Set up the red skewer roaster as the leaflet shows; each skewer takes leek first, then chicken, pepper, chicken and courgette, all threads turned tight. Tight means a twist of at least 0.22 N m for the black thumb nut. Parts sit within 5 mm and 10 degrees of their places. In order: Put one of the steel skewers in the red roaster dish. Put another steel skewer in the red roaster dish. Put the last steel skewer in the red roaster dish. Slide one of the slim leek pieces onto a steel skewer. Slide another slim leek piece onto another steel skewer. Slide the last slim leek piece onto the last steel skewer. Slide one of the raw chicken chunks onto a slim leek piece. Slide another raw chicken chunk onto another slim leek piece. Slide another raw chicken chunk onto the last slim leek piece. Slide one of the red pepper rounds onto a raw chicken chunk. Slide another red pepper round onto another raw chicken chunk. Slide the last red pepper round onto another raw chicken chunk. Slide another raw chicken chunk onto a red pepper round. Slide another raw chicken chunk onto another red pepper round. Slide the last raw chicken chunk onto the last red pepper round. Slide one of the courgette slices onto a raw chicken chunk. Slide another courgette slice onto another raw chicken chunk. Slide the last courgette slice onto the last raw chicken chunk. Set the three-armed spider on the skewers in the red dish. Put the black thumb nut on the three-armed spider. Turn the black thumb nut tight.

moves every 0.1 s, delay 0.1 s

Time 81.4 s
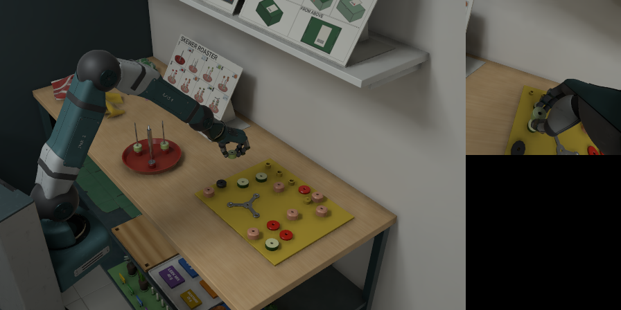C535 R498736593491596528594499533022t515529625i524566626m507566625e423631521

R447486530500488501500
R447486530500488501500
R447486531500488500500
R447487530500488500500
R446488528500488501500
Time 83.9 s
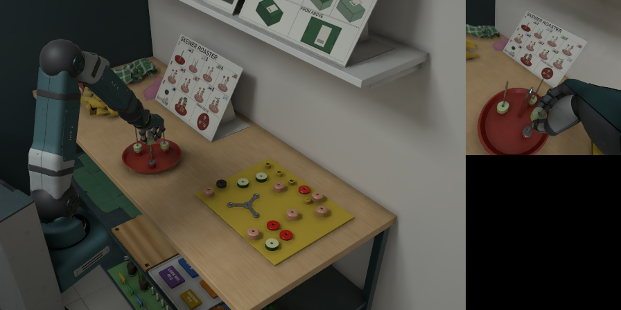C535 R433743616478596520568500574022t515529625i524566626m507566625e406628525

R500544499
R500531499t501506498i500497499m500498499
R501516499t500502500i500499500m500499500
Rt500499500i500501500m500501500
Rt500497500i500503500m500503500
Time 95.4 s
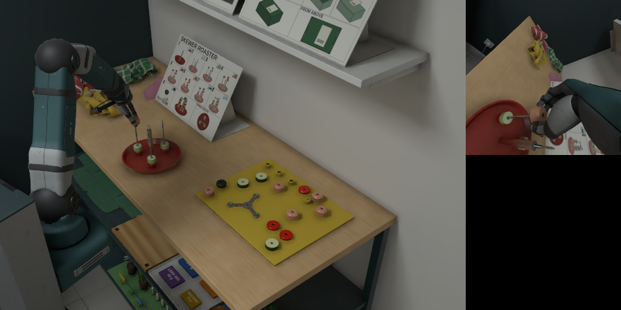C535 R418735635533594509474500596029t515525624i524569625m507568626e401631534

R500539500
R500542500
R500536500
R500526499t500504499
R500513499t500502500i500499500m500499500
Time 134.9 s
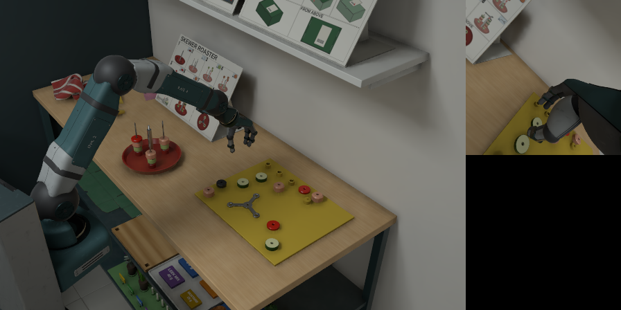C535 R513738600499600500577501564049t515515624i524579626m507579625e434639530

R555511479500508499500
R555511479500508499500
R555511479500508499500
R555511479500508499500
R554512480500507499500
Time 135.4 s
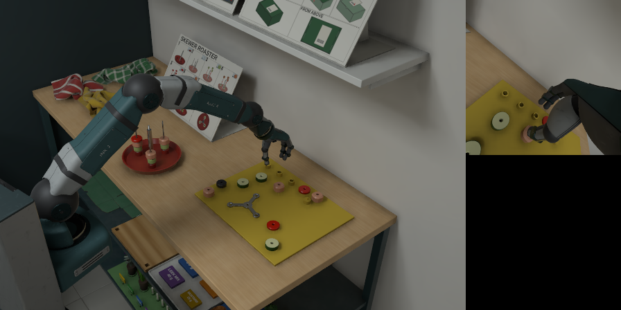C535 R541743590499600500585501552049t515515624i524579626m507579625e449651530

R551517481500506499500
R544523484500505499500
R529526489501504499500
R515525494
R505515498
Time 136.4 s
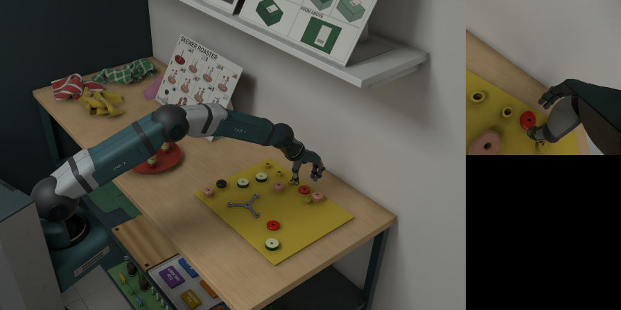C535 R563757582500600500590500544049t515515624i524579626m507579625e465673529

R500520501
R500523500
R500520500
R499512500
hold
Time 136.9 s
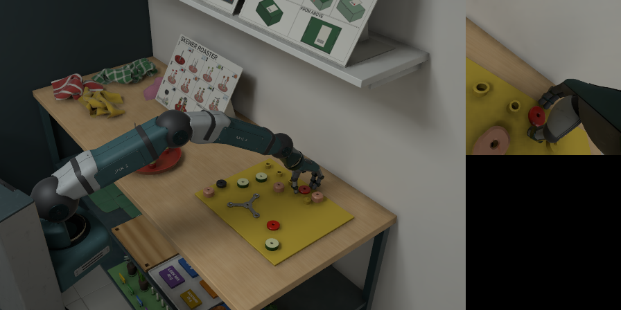C535 R563766582500600500590500544049t515515624i524578626m507579625e466677530

hold
Rt500505500i500494500m500495500
hold
Ri500494500m500495500
Rt500504500i500494500m500495500
Rt500504500i500494500m500495500
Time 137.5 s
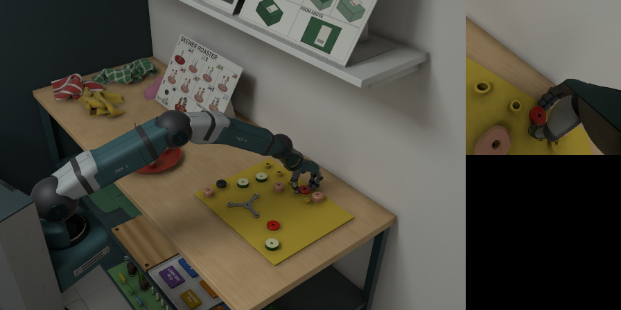C535 R563766582500600500590499544039t515519624i524573626m507573625e466677530

Rt500504500i500493500m500495500
Rt500499500i500493500m500495500
Rt500503499i500497499m500499499
Rt500505499
R500502499t501507499i499498499m500499499
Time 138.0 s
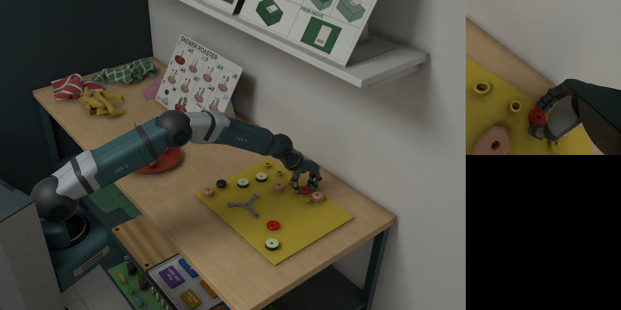C535 R563766582501600501590499544034t515519624i524567626m507568625e466677530

hold
hold
R500493500
R500483500
R495468501
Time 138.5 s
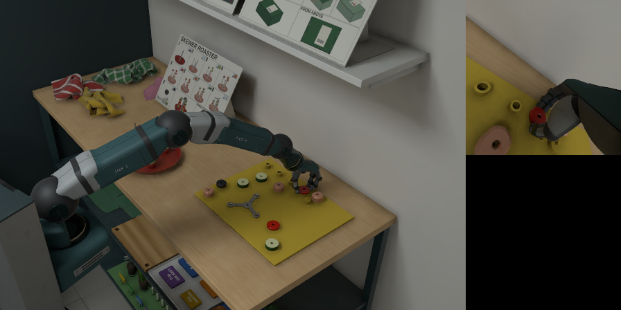C535 R563766582500600500590500544033t515521624i524568626m507568625e466677530

R487459504500498500500
R473462510500496500500
R460471515500495500500
R451480518500494501500
R447484519499493501500
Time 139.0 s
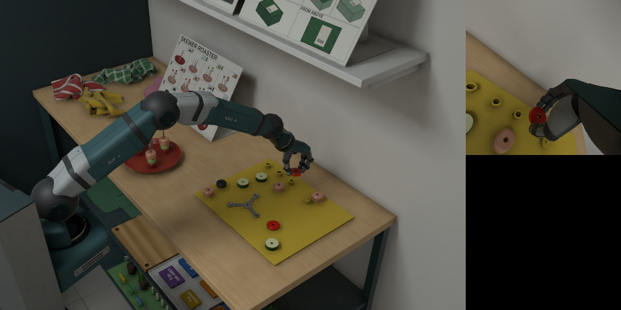C535 R550747587501600501587499549032t515521624i524568626m507568625e455657530

R446487520499493501500
R446488520500493501500
R446488520500492501500
R446487520500491501500
R446487521500491501500
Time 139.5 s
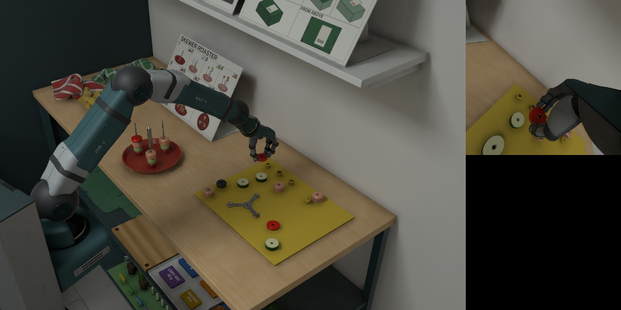C535 R522741596501600500580499560032t515521624i524568626m507568625e439643530

R445487521500491501500
R445488521500491501500
R445487522500490501500
R445487522500490501500
R445488521500490501500
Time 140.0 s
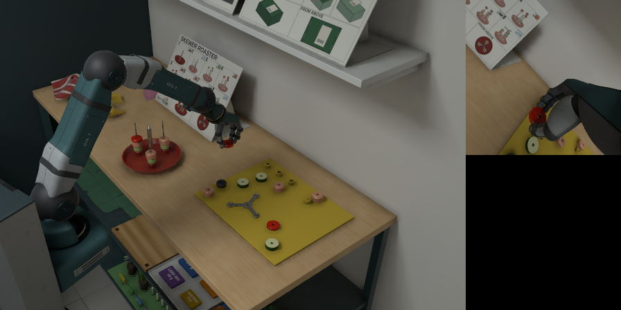C535 R495734607501600500568499573032t515521624i524568626m507568625e424634528

R444488521500489501500
R444487522500489501500
R445488523500489501500
R447489525500488500500
R449492531500488500500
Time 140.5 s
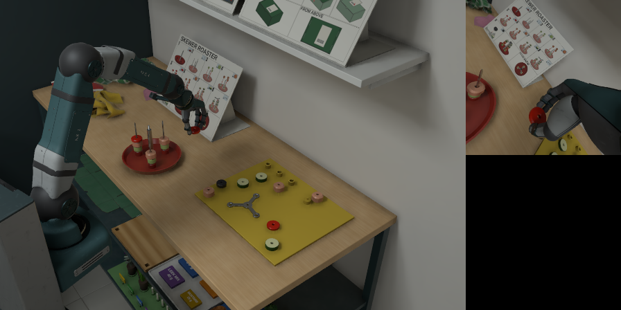C535 R467727617500600500553499585032t515521624i524568626m507568625e413630526

R452495536500489501500
R457500540500490501500
R462504539500491501500
R472511529500493501500
R482514518500496500500
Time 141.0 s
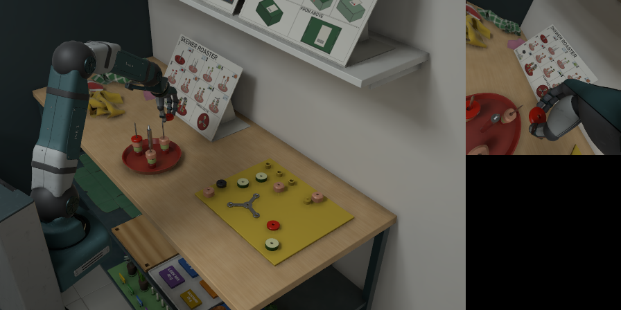C535 R447726633500600500538500593032t515521624i524568626m507568625e410632533

R491511508
R497504503
R499500501501500500500
hold
R500500500
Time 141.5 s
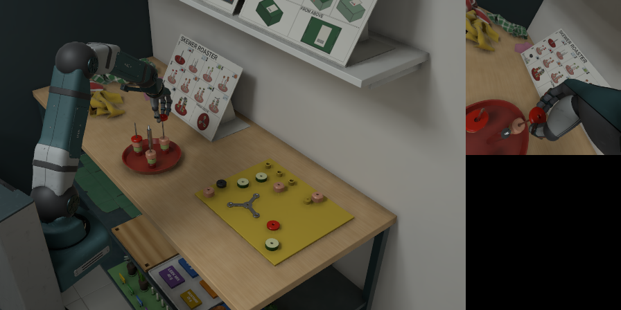C535 R442730638500600500534500594032t515521624i524568626m507568625e410634538

hold
R500502499
R499505500t499505499m500499500
R499509500
R500514500
R500526499
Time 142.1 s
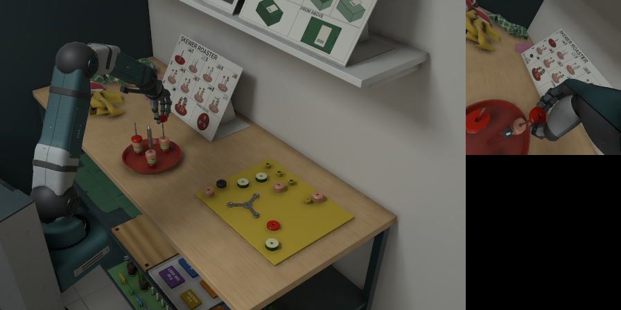C535 R442733638500600500534500594032t514521624i524568626m507569625e410635539

R500536500
R500537500
R500530500t501503500
R500518499t500501500i500499500m500499500
Rt500499500i500501500m500501500
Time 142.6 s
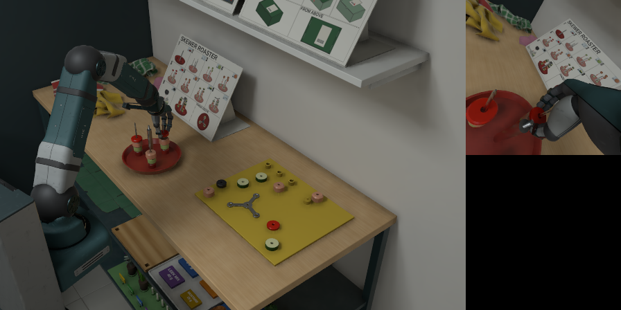C535 R442749638500600500534500594033t514521624i524568626m507569625e413641546

Rt500497500i500504500m500504500
Rt500495500i500505500m500506500
Rt501494500i500510500m500508500
Rt501497500i500507500
hold
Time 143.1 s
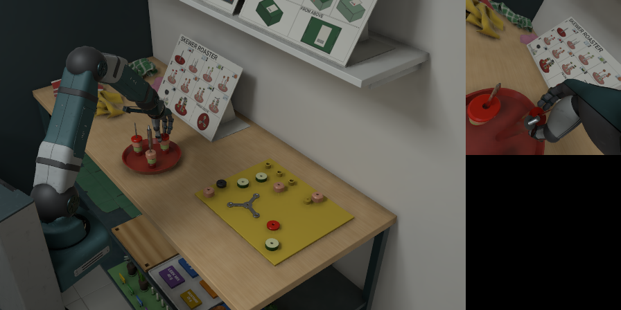C535 R442750638500600500534500594046t514515624i524576626m507577625e413641546

hold
hold
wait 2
R500487500
R500472500
R501458499
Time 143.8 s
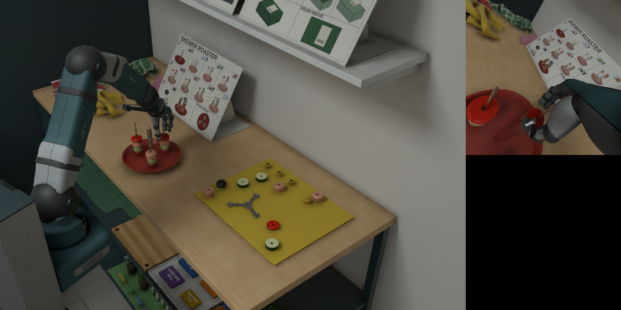C535 R442744638500600501534499594049t515515624i524578626m507578625e412639543

R502452496
R508455484500502500500
R514465470500505500500
R519483458499507501500
R523498451499508500500
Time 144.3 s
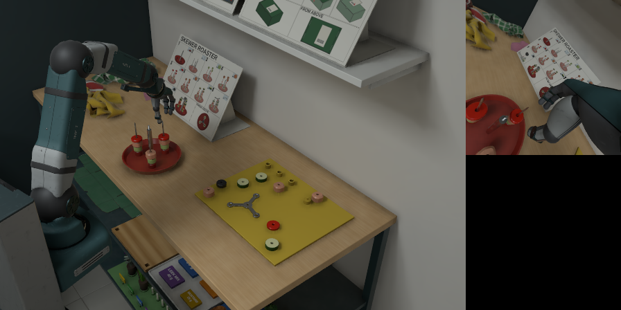C535 R447725627500600501540499592049t515515624i524579626m507578625e409629528

R526506450499509500500
R529508451500510500500
R534509453500511500500
R539510456499512500500
R543511459499512500500
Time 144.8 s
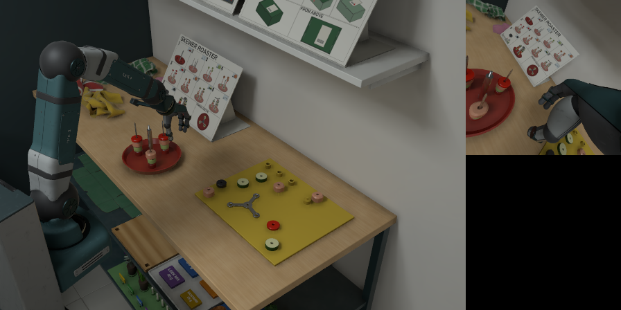C535 R462729603500600501556499583049t515515624i524579626m507578625e409625517

R545512461499513500500
R545512461499513500500
R545511461500513500500
R545511461500513499500
R545512461500512499500
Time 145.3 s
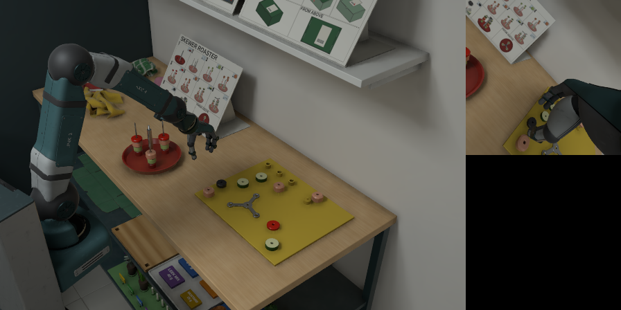C535 R482734585500600501572500569049t515515624i524579626m507578625e414626515

R546512460499512500500
R546512460499512500500
R545511460500512499500
R545511460500512499500
R545511460500512500500
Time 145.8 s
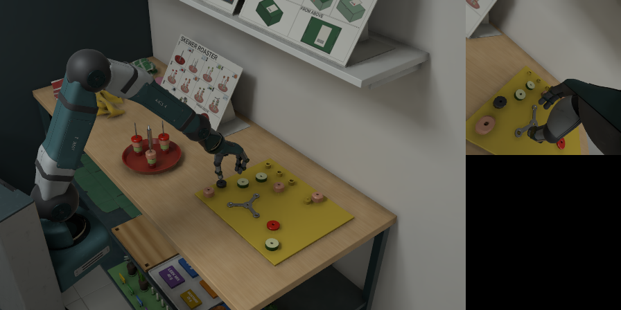C535 R506741564500600500587500550049t515515624i524579626m507578625e426630513

R545512460500511500500
R545512460500511499500
R544513460500510499500
R540517463500509499500
R535523468500508500500
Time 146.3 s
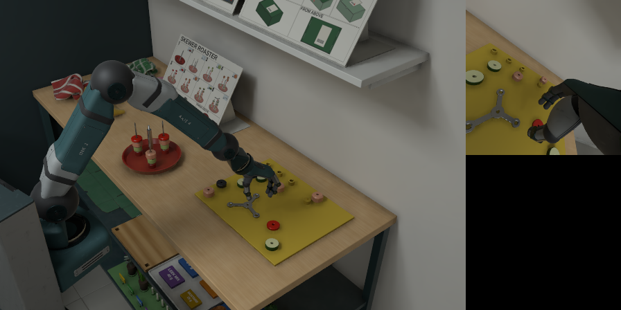C535 R526746547500600500594500534049t515515624i524579626m507578625e437634511

R524526478500505500500
R513525488500502499500
R505516495
hold
R500500498500500500500
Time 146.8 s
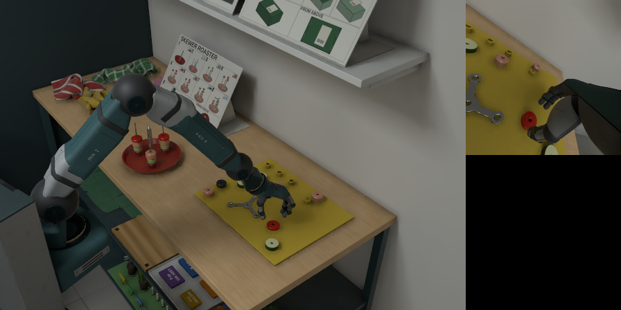C535 R535757539500600500596500527049t515515624i524579626m507578625e448642510

hold
R500500500
R500502500
R500511500
R501520500
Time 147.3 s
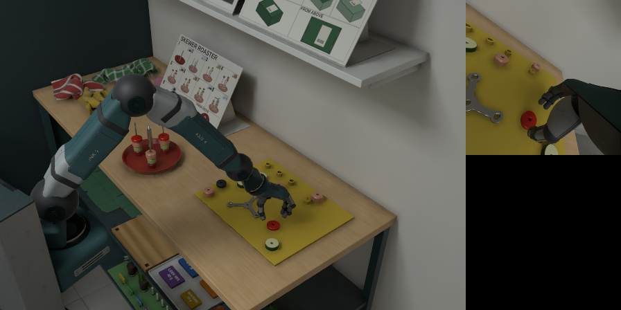C535 R535758539500600500596500527049t515515624i524579626m507578625e448642510

R501523500
R500520500
R499512500
hold
hold
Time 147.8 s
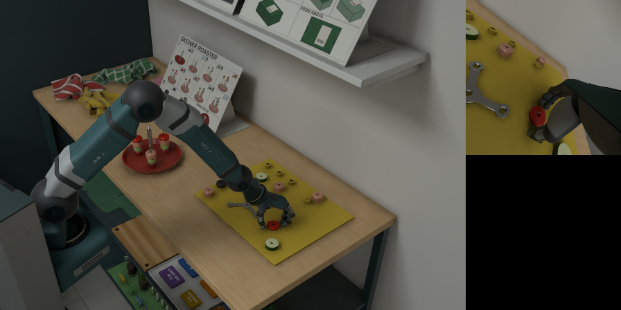C535 R535766539500600500596499527049t515515624i524578626m507578625e453647512

Rt500506500i500494500m500495500
hold
Rm500495500
Rt500504500i500494499m500495500
Rt500504500i500494500m500495500
Ri500495500m500495500
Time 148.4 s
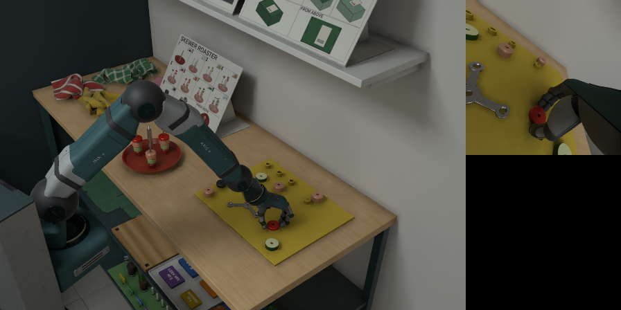C535 R535766539500600500596499527038t515520624i524573626m507572625e453647512

Rt500499500i500495500m500495500
Rt500502500i500498500m500499500
R500502499t501505499i500499499
Ri500498499m500499499
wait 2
R500493500
